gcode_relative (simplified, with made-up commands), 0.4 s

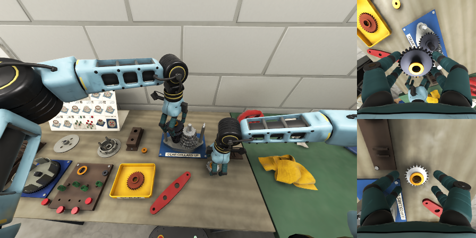R 362 -170 55, 0 0 -100, -100 8 0, 66, tips 19 -41 131, 19 41 131, -19 41 131, -19 -41 131. L 458 0 209, 0 0 -100, 85 -52 0, 59, tips 19 37 131, 19 -38 131, -19 -39 131, -19 39 131. Base. Head -2 45. Camera 135 -4 562, 71 -3 -70, -4 -100 0

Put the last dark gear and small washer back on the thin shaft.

T1 G91 G1 X0.2 Y0.0 Z-21.6 A0.0 B0.0 C0.0 S66.1
T2 G91 G1 X35.1 Y-1.9 Z-17.3 A0.1 B0.0 C11.1 S43.9
